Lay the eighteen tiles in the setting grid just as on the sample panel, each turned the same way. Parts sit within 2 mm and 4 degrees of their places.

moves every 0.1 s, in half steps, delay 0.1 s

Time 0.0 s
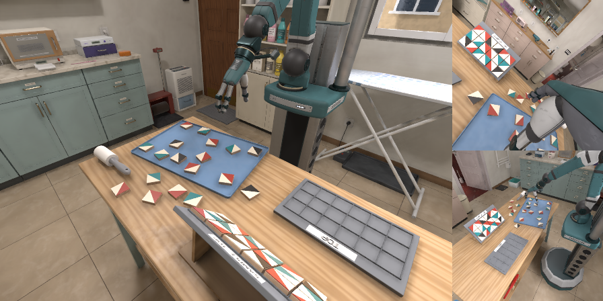C535 R507571420500600499432500427096t515488623i521606624m504606625e574473500

hold
Rm500498500
Ri498500500m500481499
Ri496500500m500456485
Ri495500500m501444462
Rm502457456
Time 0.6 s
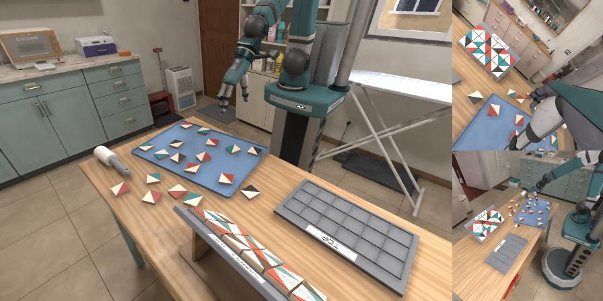C535 R507571420500600499432500427087t515488623i519605624m504574618e574473500

Ri498500500m502481467
Rm501495486
Rm501499493
Rm500500495
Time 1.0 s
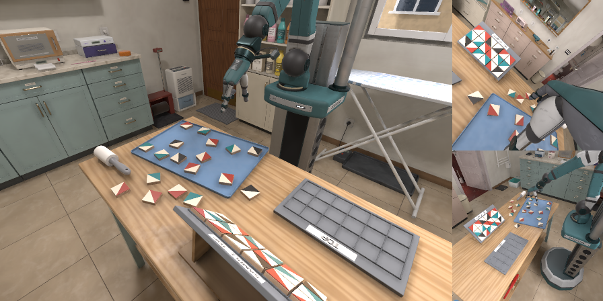C535 R507571420500600499432500427072t515488623i516605624m506544579e574473500

B500500496
B500500487
B500500474
R498500501 B500500461
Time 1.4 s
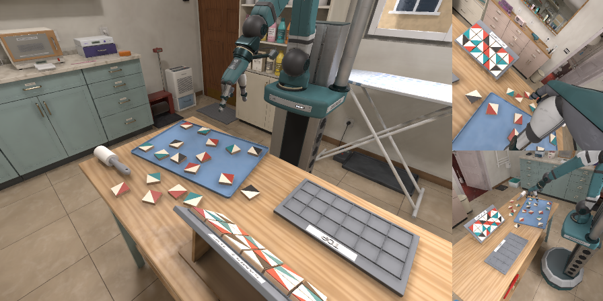C535 R504571422500600499430500429072t515488623i516605624m506544574e574473500

B500500450
B500500440
R499500502 B500500432
B500500426
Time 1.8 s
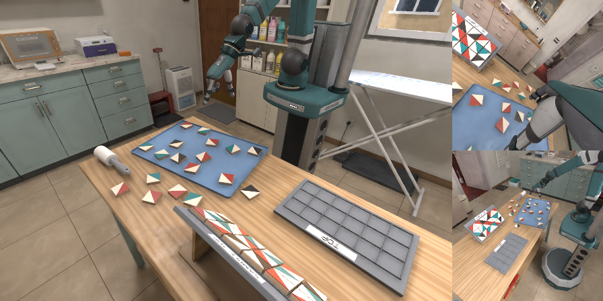C535 R489571439500600499418500443072t515488623i516605624m506544574e572473503

B500500423
B500500422
B500500423
B500500427
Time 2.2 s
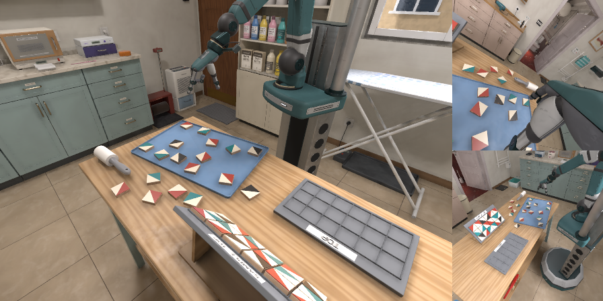C535 R475571463500600499407500463072t515488623i516605624m506544574e570473506

B500500433
B500500441
R500500500 B500500451
B500500462
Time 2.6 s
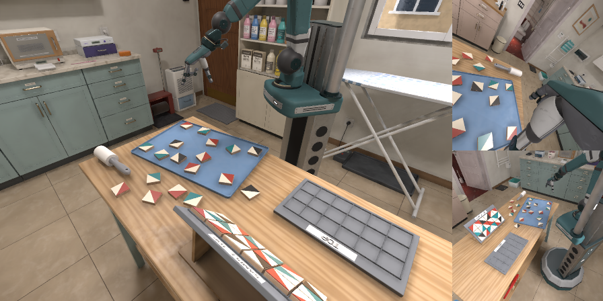C535 R468571482500600499402500478072t515488623i516605624m506544574e569473509

B500500474
R500500500 B500500487
R501500498 B494500497
B481500501
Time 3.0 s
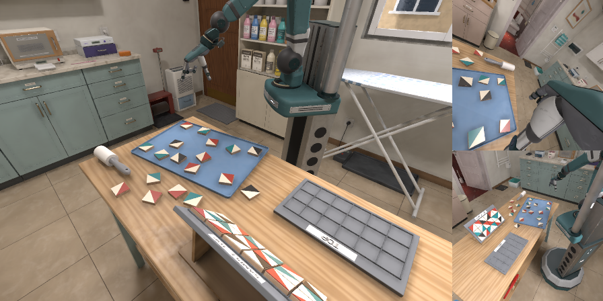C535 R466571489500600499401500485072t515488623i516605624m506544574e569473510

B465500501
B453500501
B448500500
B451500500
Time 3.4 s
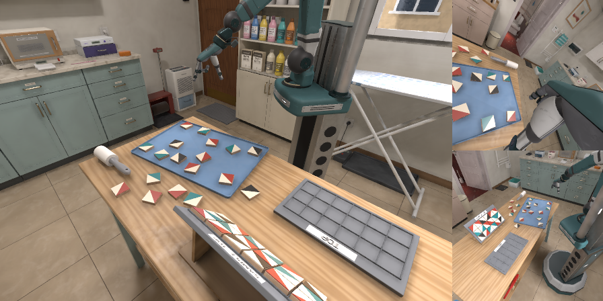C535 R482571491500600499401500485072t515488623i516605624m506544574e582473512

B460500500
B473500500
hold
hold
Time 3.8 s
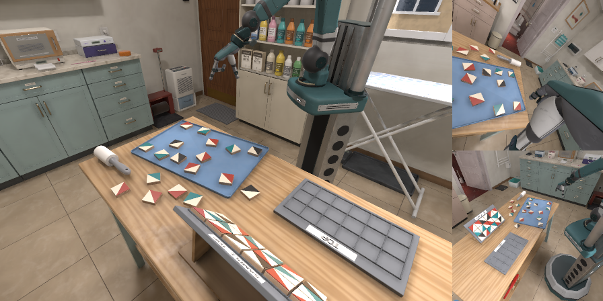C535 R497571493500600499401499485072t515488623i516605624m506544574e599473514

hold
hold
hold
hold
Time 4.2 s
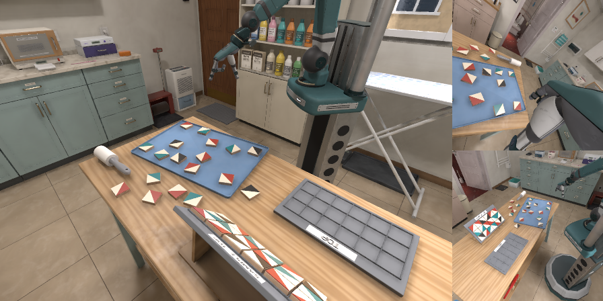C535 R497571493500600499401500485072t515488623i516605624m506544574e599473514

R484514479502492499500t500502501i499498501
R468528459504484501500t500512501i499489501
R453542438509476502500i500489501
R446548427509472504500t500512501i500486501
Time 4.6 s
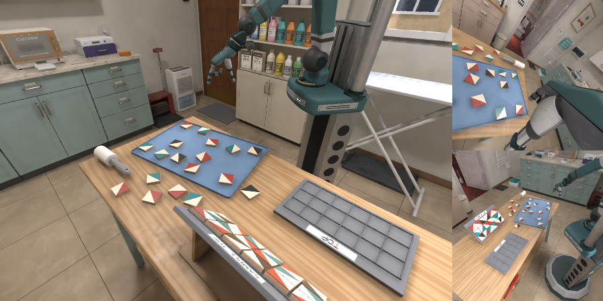C535 R492575488500600502403500477063t515493624i515598625m506544574e594474513

R444550420509470504500t500508499i500489500
R443550418510470506500t500506499i500494500
R443552418510472506500t500503500i500496500
R445552417508472506500t500505500i500498500
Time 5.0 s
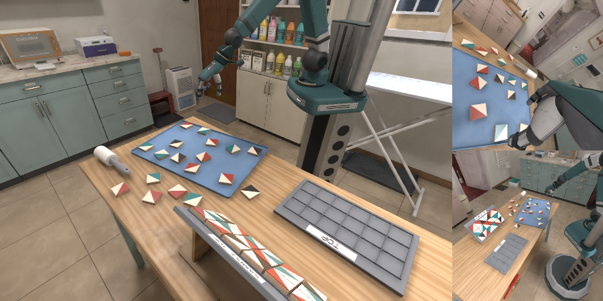C535 R480585472496599509410501456046t515504625i515586625m506544574e574478506

R446552419508474508500
R444552420508474508500
R443550418508476508500t500501500i500497500
R445550417506476509500t500507500i500491500m500500498
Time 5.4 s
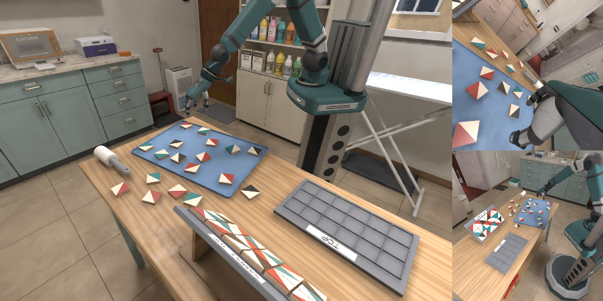C535 R466598454489598515421501438041t515508624i515584625m506544574e555490494

R446552419506478509500t500502500i500497500m500499500
R446552421506478509500t500499500i500503500m500500501
R445554423507478511500t500497500
R450556426507480511500
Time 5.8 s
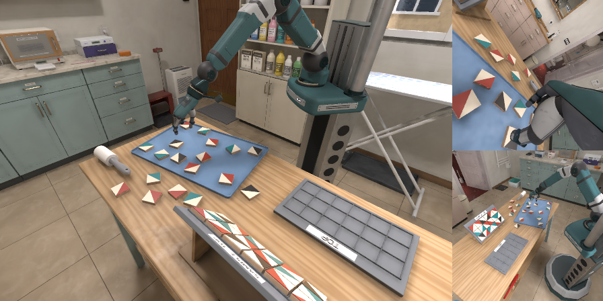C535 R455608439482597518431501428037t515510625i515582625m506543574e545500487

R465558447504484509500
R482556470504488507500
R493534487
hold
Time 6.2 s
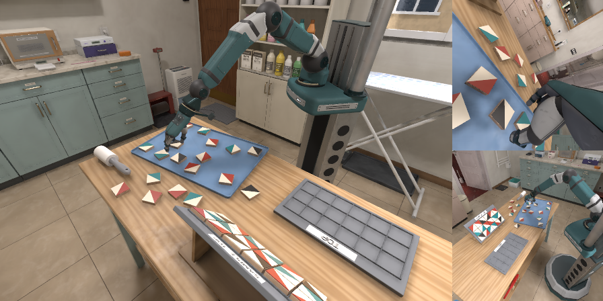C535 R448619430476595520439501421040t515509625i515584625m506544575e537514479

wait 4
R500500500
hold
hold
R507518494500498500500
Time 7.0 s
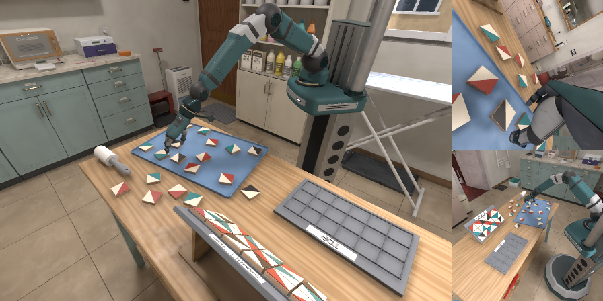C535 R448620430475595520439500421040t515509625i515584625m506544575e537515479

R515536488501496502500
R514548490
R507548494
R504536499
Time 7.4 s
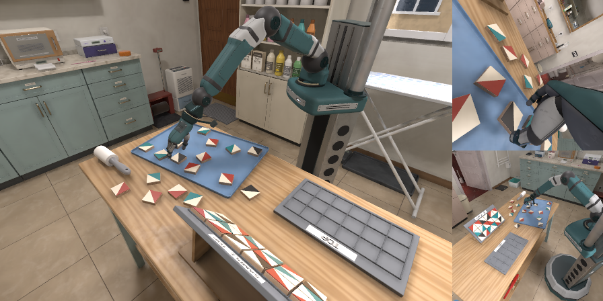C535 R450628428474595520440500420040t515509625i515584625m506544575e535520477

R502520499
R500510500
R500508500
R500506500500500500500
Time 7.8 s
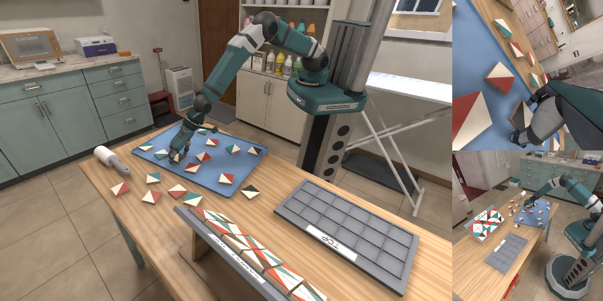C535 R450632428474595519441500420040t515509625i515584625m506544575e535522476

hold
hold
R500500500499502498500t500505500i500495500
R500496500t501516499i501484499m500500497
R500496500t502529495i503471495
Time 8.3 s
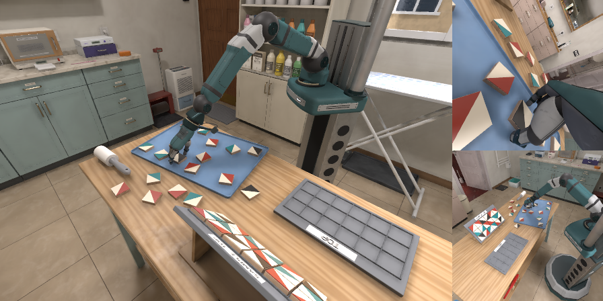C535 R450632428475595519440500420037t515511625i515582625m506544574e535522476

R500496500501498502500t503539489i504463489m500500497
R500498500t502528493i503473493m500500497
Rt501522495i503479495m500500497
Rt500513498i503486498m500500497
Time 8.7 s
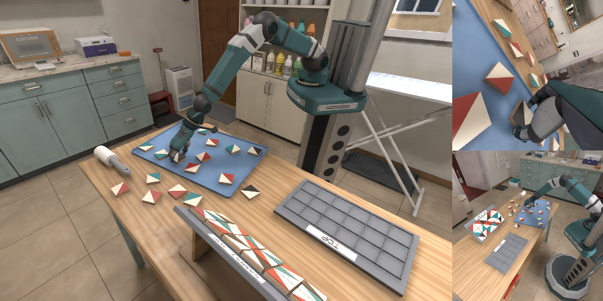C535 R450631428474595519441500420026t516519624i514575625m506544570e535521476

Rt500509499i501491499m500500497
R500498500499502498500t500505499i500494499m500500497
R498498501494512491500t500503499i500496499m500500497
R497498503488524485500t500503500i500497500
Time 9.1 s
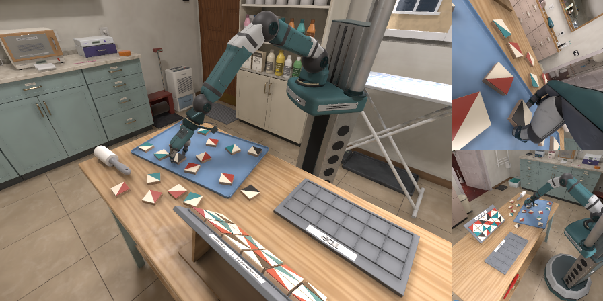C535 R450631428475595519439500421028t515517624i515576625m506544567e535521476

R497498503485528483500t500502500i500498500m500500501
R497498503483530484500m500500503
R497500503482530486500t500502500i500498500m500500504
R497500503482530486500t500501500i500499500m500500503
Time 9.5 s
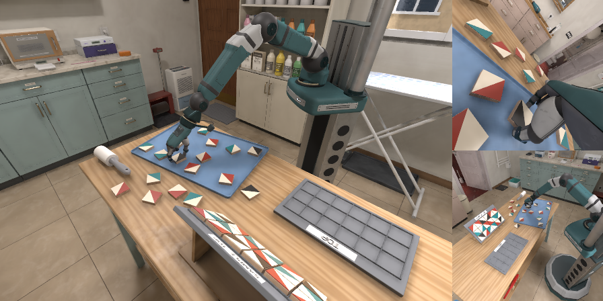C535 R450631428490599511424500435029t515516624i515576625m506544567e534522477

R497500505482530488500m500500503
R497500505482530488500
R497498505480530489500m500500502
R497500505481530491500
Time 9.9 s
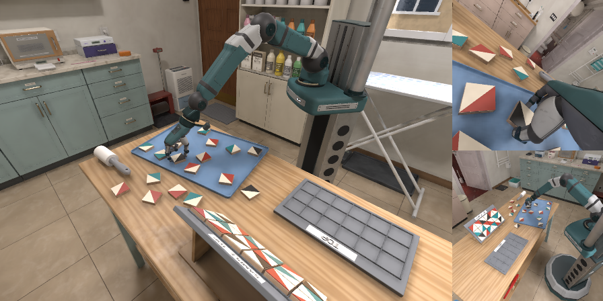C535 R450631428501600499411500454029t515516625i515577626m506544571e533522478

R499500504480530493500
R500500506480530493500
R500500506478530493500
R501500504478530495500
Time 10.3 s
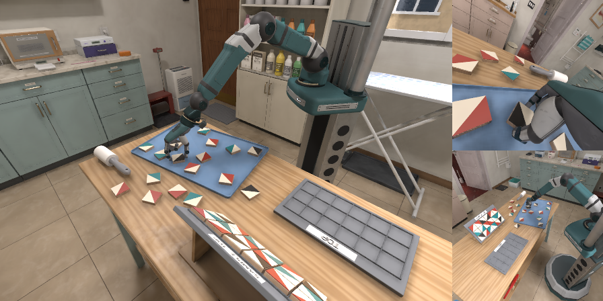C535 R450631429504598483403500475029t515516625i515577626m506544572e533522479

R501500504476528496500
R500500506477528498500
R500502506475528498500
R502502506473528501500
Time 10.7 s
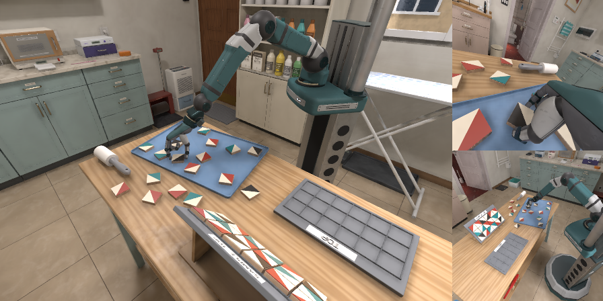C535 R450631429501594465400500496029t515516625i515577626m506544572e533521480

R503502505473526501500
R503502505476522502500t501504500i501496500
R501500504484514502500t501512498i501489498m500500499
R502494501t501520496i502480496m500500497
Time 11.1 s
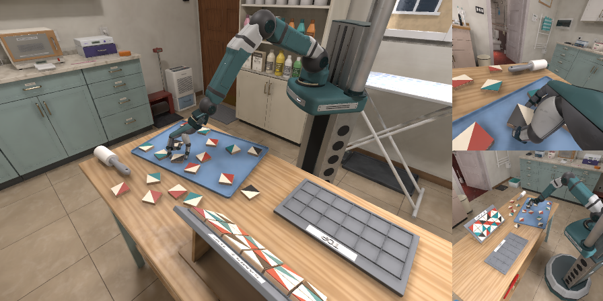C535 R450631429493586449401500513029t515516625i515576626m506544572e533520481

R507468496t502524494i503477494
R517444487500496500500t501521495i502479495m500500497
R544446470500492500500t501520496m500500497
R568464451500486500500t501518497i501481496m500500497
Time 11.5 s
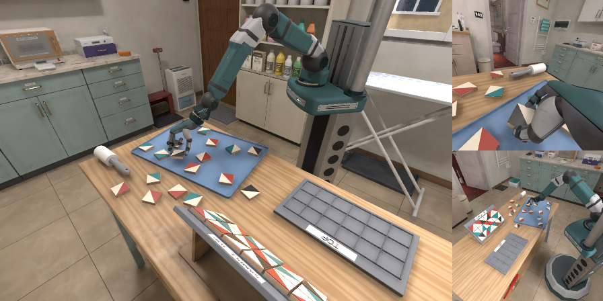C535 R454622426494585447401500512026t515518624i515575625m506544568e538513481

R583482439500484500500t501517497i502483497m500500497
R589494435500482500500t501515497i502485497m500500497
R590498435500482500500t501513498i502487498
R590500435499482498500t501512498i502488498m500501498
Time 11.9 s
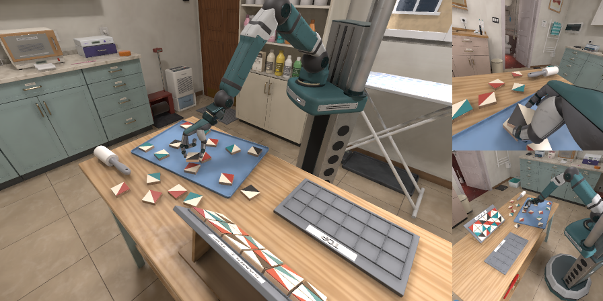C535 R470620415499585447400499501027t515518624i514575625m506544564e543509477

R590500435501482498500t501511498
R590500435500480500500i502489498
R590500435500480500500t501512498i501488498
R592500434500480500500t501515498i501486498
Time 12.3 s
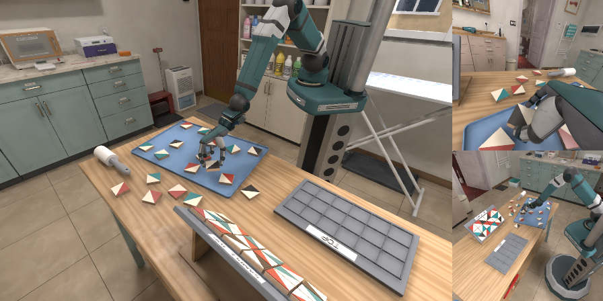C535 R489620402506585448401499487028t515517624i515575625m506545563e551506471

R592498433499480498500t501518497i501483497
R592498433499480498500
R590498435500480500500t501516497i502484497
R590500435500480500500t501514498i502486498
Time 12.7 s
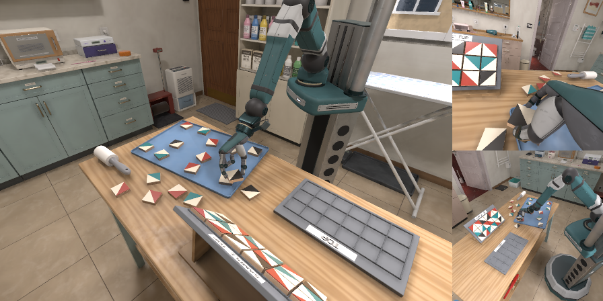C535 R508620388514585450404500473027t515518624i514575625m506545563e558505465

R592500434500480500500t501513498i502487498
R592500434500480500500t501512498i501488498
R590500435500480500500t501511498
R591500437499480498500
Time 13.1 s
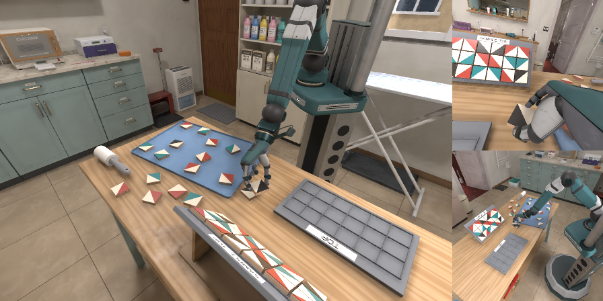C535 R529620373522585453410500457027t515518624i515576625m506545563e568505457

R593498436499482498500
R593498436498482501500
R591500437498480501500t501513498i502487498
R593500436500480500500
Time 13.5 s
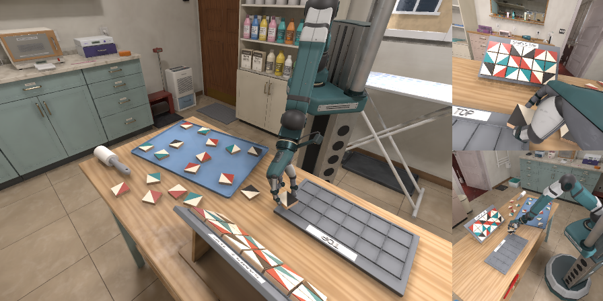C535 R549620360529585456417500445028t515518624i515575625m506545563e576508451

R592498434500482500500
R591498437499482498500
R591498437500484500500t501514498i501486497
R590502439500484500500
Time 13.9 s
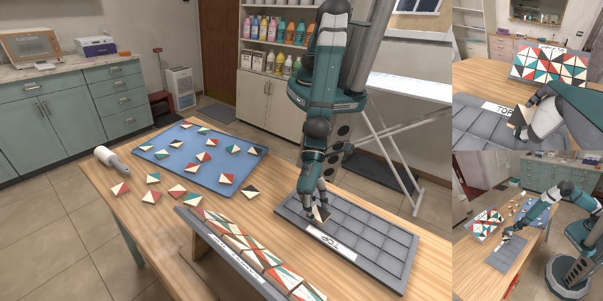C535 R565620348534585460424500436028t515518624i515575625m506545563e582511447

R575510447498486501500
R558518462498490501500
R532514479
hold
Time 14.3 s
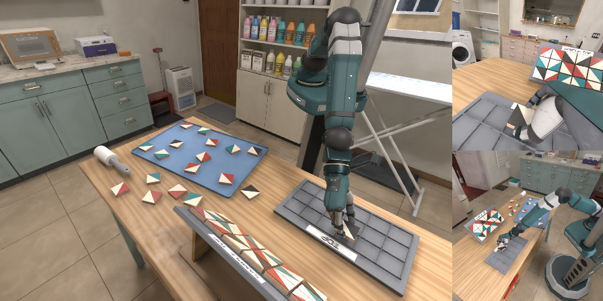C535 R580623338537585463430500429028t515517624i515575625m506545563e588517441

hold
R502498501500500500500
hold
hold
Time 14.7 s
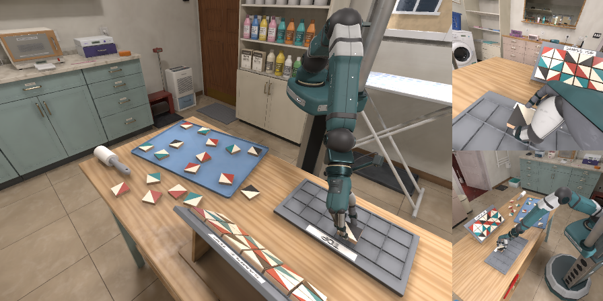C535 R580623337537585463430500429028t515517624i515575625m506545563e589518441

hold
R501504504498502499500
R502508508497502497500
R502516508
R501520504
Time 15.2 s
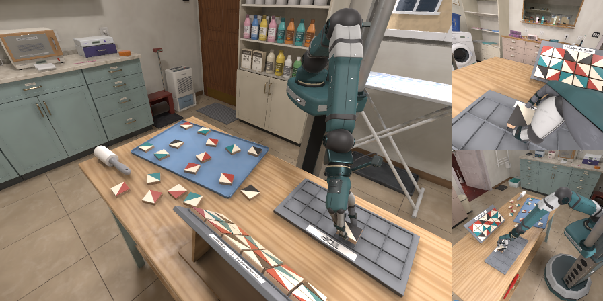C535 R581625339538584462429500429028t515517624i515575625m506545563e589518441

R500518500
R500512500
hold
R500502500t501511499i502490499
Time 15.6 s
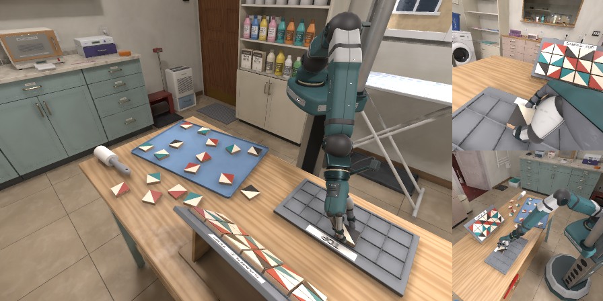C535 R581628338538584462429500429028t515517624i515575625m506545563e589520440

R500500500500500500500t500503500i500496500
Rt500499500i500501500
R501496502t500496500i500502500
R501496502t500495500i500504500
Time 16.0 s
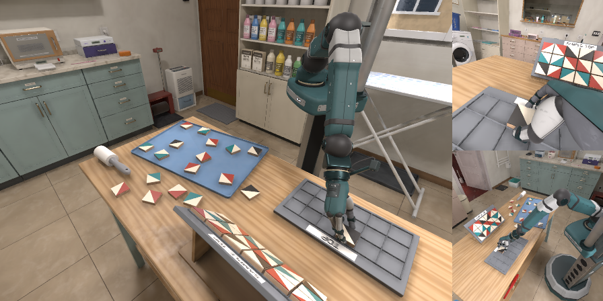C535 R581628338538584462429500429030t515516624i515577625m506545563e589520439

Rt500493500i500506500m500499505
Rt500496500i500506500m500498507
Ri500503500m500498508
Rm500500506
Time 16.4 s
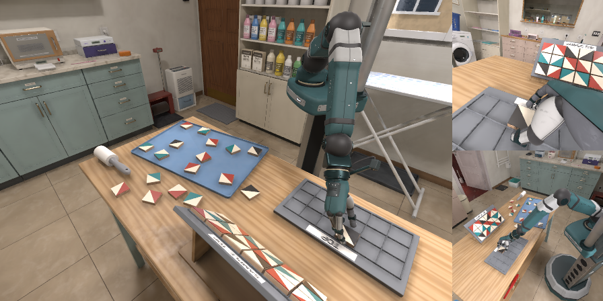C535 R581627339538584462429500429038t515510624i515583626m506543570e589520440

R498494501t500499500i500501500m500501504
R493472506m500501503
R485452514503500503500
R462452535505502505500
